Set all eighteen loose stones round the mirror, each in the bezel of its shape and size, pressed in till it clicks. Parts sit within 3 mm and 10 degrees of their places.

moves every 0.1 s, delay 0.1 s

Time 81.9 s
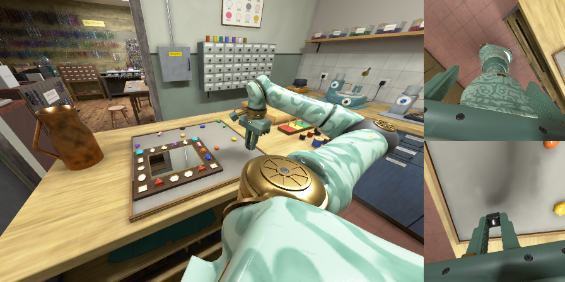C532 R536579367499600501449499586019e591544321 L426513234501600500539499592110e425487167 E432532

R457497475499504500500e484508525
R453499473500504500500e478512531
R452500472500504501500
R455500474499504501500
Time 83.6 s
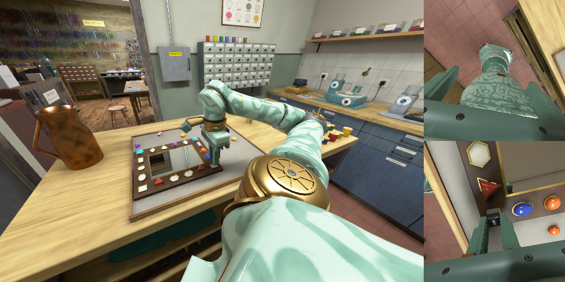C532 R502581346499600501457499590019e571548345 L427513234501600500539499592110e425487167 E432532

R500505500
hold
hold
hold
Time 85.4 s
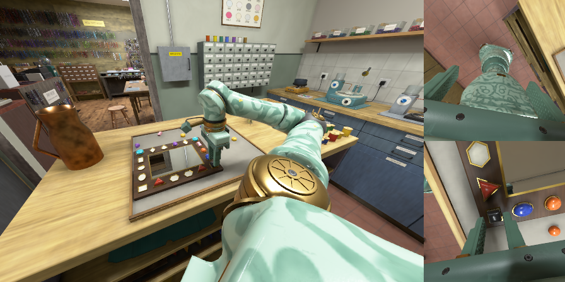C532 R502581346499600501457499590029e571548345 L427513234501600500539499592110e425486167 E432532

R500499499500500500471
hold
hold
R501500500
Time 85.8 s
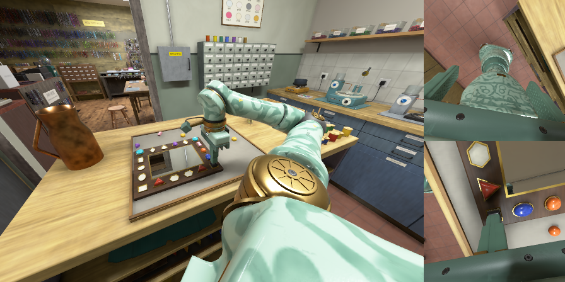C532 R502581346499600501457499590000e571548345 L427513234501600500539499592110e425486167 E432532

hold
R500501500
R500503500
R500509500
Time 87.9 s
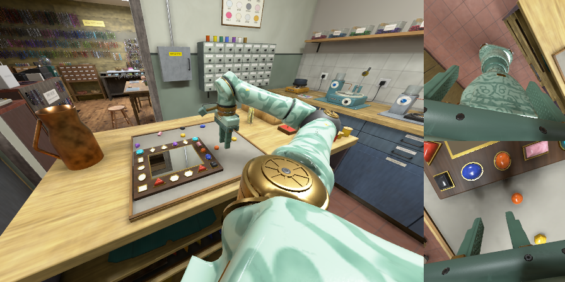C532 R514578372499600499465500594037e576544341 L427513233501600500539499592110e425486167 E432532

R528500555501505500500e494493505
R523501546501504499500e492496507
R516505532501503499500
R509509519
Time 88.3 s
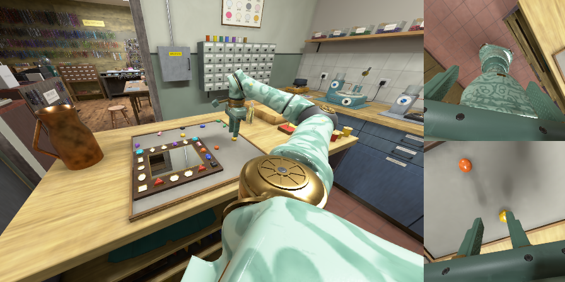C532 R525578393499600499472500596037e574542342 L427513234501600500539499592110e425487167 E432532

R505511509
R502510504501501500500
hold
R500502500
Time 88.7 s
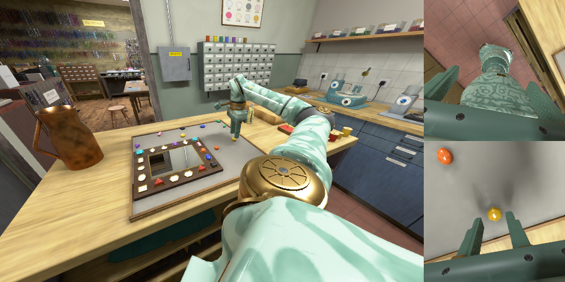C532 R527583397499600500473500596037e573543343 L426513234501600500539499592110e425487167 E432532

hold
hold
R500506500
R500512500
R500512500
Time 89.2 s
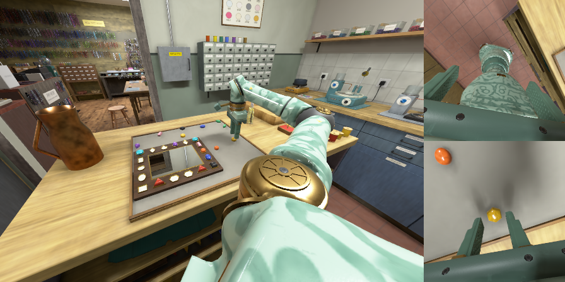C532 R527584397499600500473500596037e573544343 L426513234501600500539499592110e425487167 E432532

R500509499
hold
hold
R500500500
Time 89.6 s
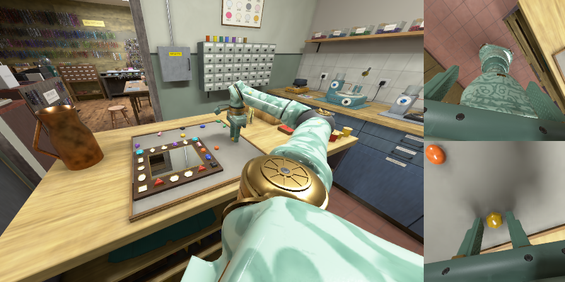C532 R527588396499600500473500596037e574545343 L426513234501600500539499592110e425487167 E432532

hold
R500500500500499500463
hold
hold
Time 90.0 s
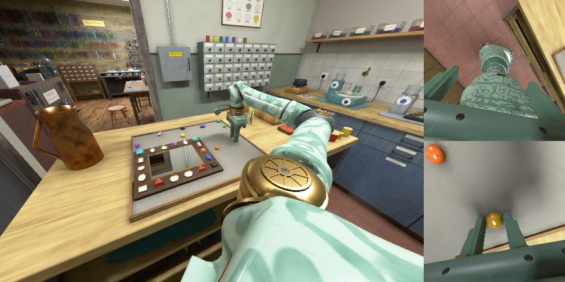C532 R527588396499600500472500596023e574545343 L426513234501600500539499592110e425487167 E432532

hold
R501499500
R500497500
R499493498
R496482495
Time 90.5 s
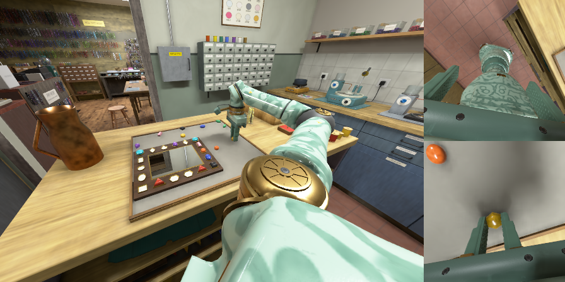C532 R526588397499600500472500596023e574545343 L426513234501600500539499592110e425487167 E432532

R493472489
R485476479500498500500e500497500
R477487469500497500500e500504500
R469495460500497500500
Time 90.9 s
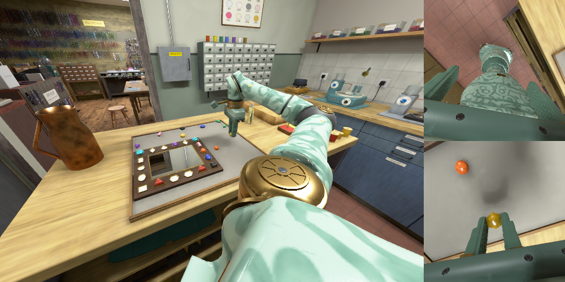C532 R520578388499600501470499595023e573543343 L426513234501600500539499592110e425487167 E432532

R464499454499497500500
R462499451499496500500
R463500450499496500500e486506511
R463500450499496501500e481508514
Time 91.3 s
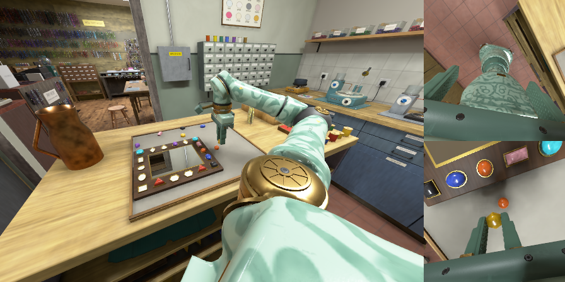C532 R507578372500600501466499594023e572543344 L427512234501600500539499592110e425486167 E432532

R462500450499496501500
R462500450499496500500
R463500451499496500500
R466499456499497501500
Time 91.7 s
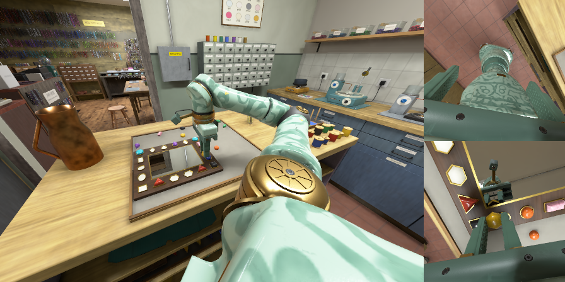C532 R492578351500600501461499592023e562545351 L427513234501600500539499592110e425486167 E432532

R472500463499497501500
R481500474
R489501484
R494504492
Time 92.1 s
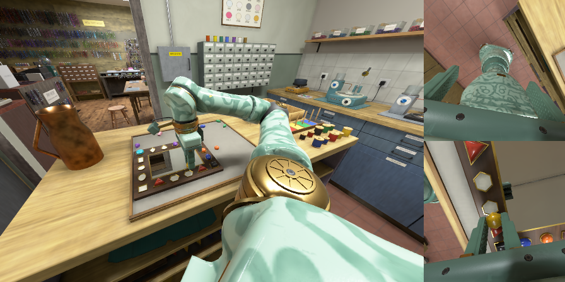C532 R482578338499600501458499591023e549543357 L427513234501600500539499592110e425486167 E432532

R497507496500499500500
R499506498
R500502499
hold
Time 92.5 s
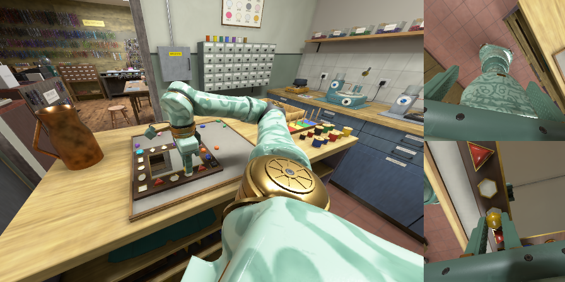C532 R480580336499600501457499590023e547543358 L427513234501600500539499592110e425486167 E432532

hold
R500505500
R500511500
R501510500
R501506500
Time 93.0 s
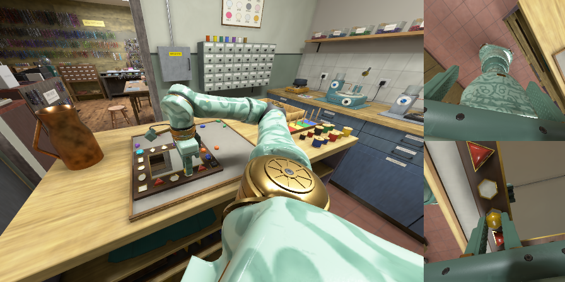C532 R480582336499600501457499590023e547544358 L427513234501600500539499592110e425486167 E432532

hold
hold
R500500500
hold
R500500500500501500510
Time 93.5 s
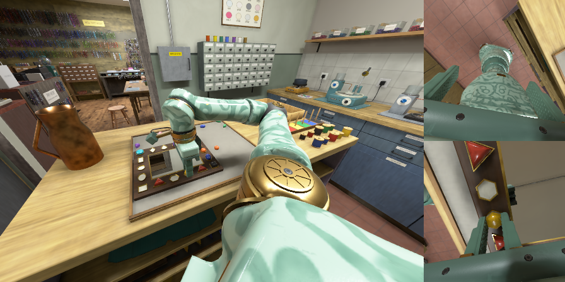C532 R480584336499600501457499590023e548544357 L427513234501600500539499592110e425486167 E432532

hold
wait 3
R500498500
R500496500
R500493500
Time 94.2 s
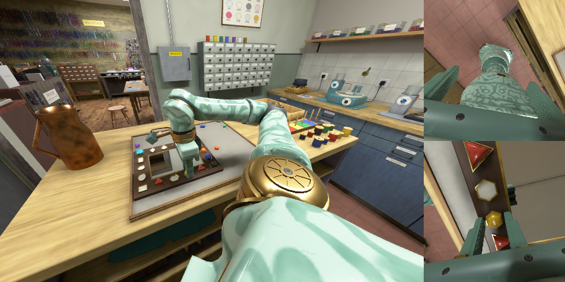C532 R480584336499600501458499591033e548544358 L427513234501600500539499592110e425486167 E432532

R501491499
R501493499
hold
R500499500
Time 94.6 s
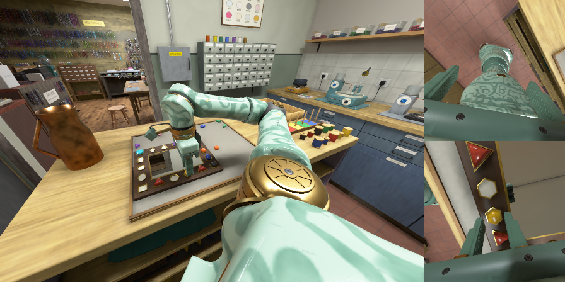C532 R480581336499600501458499591033e547543358 L427513234501600500539499592110e425487167 E432532

hold
R500500500500500500468
hold
hold
hold
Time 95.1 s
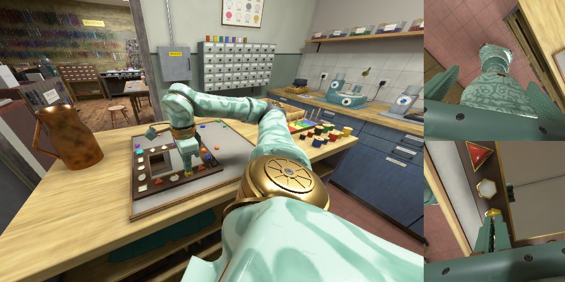C532 R480581336499600501458499591000e547543358 L427513234501600500539499592110e425486167 E432532

hold
R500501500
R500503500
R501509500
R501514500
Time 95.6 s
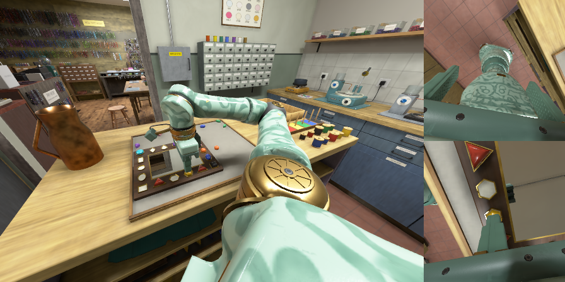C532 R480582337499600501458499591000e547544358 L427513234501600500539499592110e425487167 E432532

R501514500
hold
R501508500
R501503500
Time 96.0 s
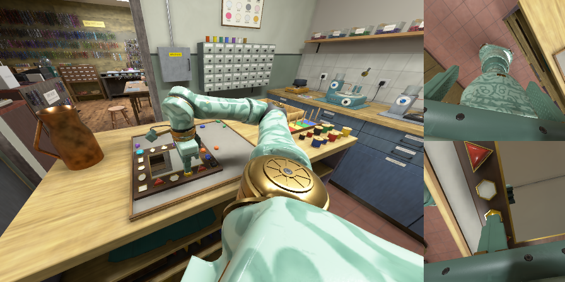C532 R480583337499600501458498591000e547544358 L426513234501600501539499592110e425487168 E432532

R501502500
hold
hold
hold
R504495505500500500533
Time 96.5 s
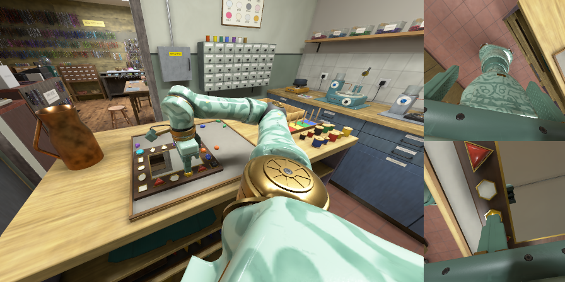C532 R480582337499600501458499591000e547544358 L427513234501600500539499592110e425486167 E432532

R508489511
R514487522
R519491532
R525495541500501500500e528506489
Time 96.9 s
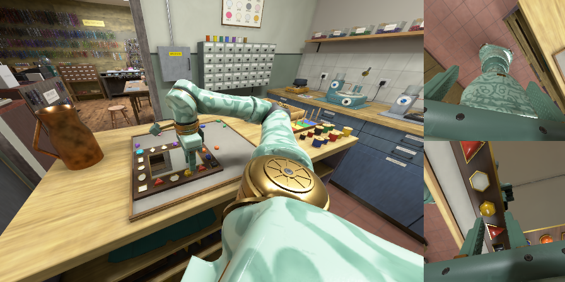C532 R483579341499600501458499591033e551544356 L427513234501600500539499592110e425486167 E432532

R529498547
R530500550500501500500
R530500550
R527500545501501499500
